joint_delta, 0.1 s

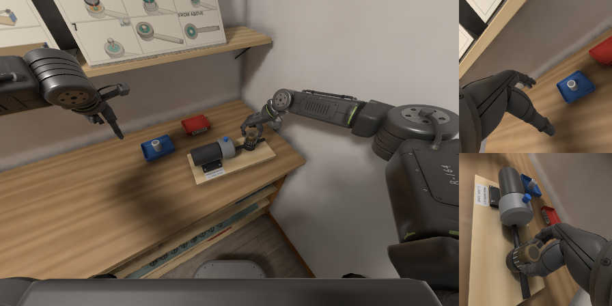R joints 91 33 -105 75 117 -46 -39, 601 -94 92, 0 -2 -100, 35 94 -2, 45, tips 14 11 105, 20 69 105, 4 68 105, -8 35 48, -18 35 43. L joints 147 64 -139 122 73 -81 92, 477 335 247, 0 -1 -100, -78 -63 0, 81, tips 13 11 103, 20 -89 104, 5 -90 105, -8 -34 56, -18 -33 50. Torso joints 730. Base. Head 0 50. Camera 131 0 545, 64 0 -77, 0 -100 0

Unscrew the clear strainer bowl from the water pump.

R444402590275613235088486t501522496i499486498m501488497r499501499l500500500 L501499500500501499500500t500500500i500500500m500500500r500500500l500500500 B500500500
